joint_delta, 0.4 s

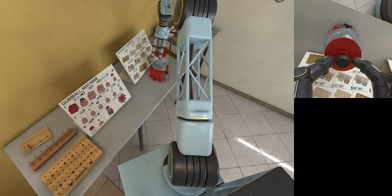R joints 26 50 11 65 -8 66 -152, 854 -288 279, 0 1 -100, -73 69 1, 39, tips 0 -32 176, 30 124 157, 0 30 178, -30 118 163. Torso joints 627. Base. Camera 9 175 920, 56 -23 -80, -38 -92 0

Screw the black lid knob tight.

R500500499499501501503490t500505500i500499500m500495500r500507494 B500500500
